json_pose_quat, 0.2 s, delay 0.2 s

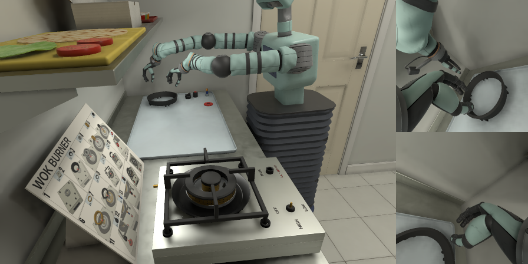R 734 -274 137, 1 0 -100, 82 -57 0, 26, tips 12 20 104, 20 59 105, 6 58 105. L 590 -174 137, 25 -18 -95, -78 55 -31, 26, tips 12 -20 104, 20 -58 106, 6 -59 105. Base. Camera 554 1200 537, -6 -88 -47, -100 9 -4
{"right": {"position": [0.734, -0.274, 0.137], "rotation": [0.000, 0.887, 0.462, 0.004], "gripper": 0.026, "thumb": [0.012, 0.020, 0.104], "index": [0.020, 0.059, 0.105], "middle": [0.006, 0.058, 0.105]}, "left": {"position": [0.590, -0.174, 0.137], "rotation": [0.072, -0.455, 0.877, -0.138], "gripper": 0.026, "thumb": [0.012, -0.020, 0.104], "index": [0.020, -0.058, 0.106], "middle": [0.006, -0.059, 0.105]}, "base": [0.000, 0.000, 0.000]}

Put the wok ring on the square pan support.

{"right": {"position": [0.734, -0.275, 0.137]}, "left": {"position": [0.590, -0.175, 0.136], "thumb": [0.013, -0.020, 0.104]}}
